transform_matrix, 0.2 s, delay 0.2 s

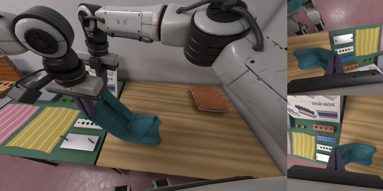R 503 134 985, -1 18 -98, -22 -96 -17, 3. L 373 163 986, 9 16 -98, 22 96 17, 5. Base. Head -7 46. Camera 150 -9 1282, 69 -8 -72, -12 -99 0
right matrix: 0.975 -0.223 -0.013 0.503 -0.217 -0.960 0.179 0.134 -0.053 -0.172 -0.984 0.985; gripper: 0.003
left matrix: -0.971 0.222 0.087 0.373 0.233 0.960 0.155 0.163 -0.049 0.171 -0.984 0.986; gripper: 0.005
base: 0.000 0.000 0.000
head: -0.121 0.800

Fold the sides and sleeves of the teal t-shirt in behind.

right matrix: 0.975 -0.221 -0.005 0.498 -0.216 -0.955 0.204 0.108 -0.049 -0.197 -0.979 0.984; gripper: 0.001
left matrix: -0.971 0.220 0.097 0.367 0.235 0.955 0.182 0.137 -0.053 0.199 -0.979 0.985; gripper: 0.003
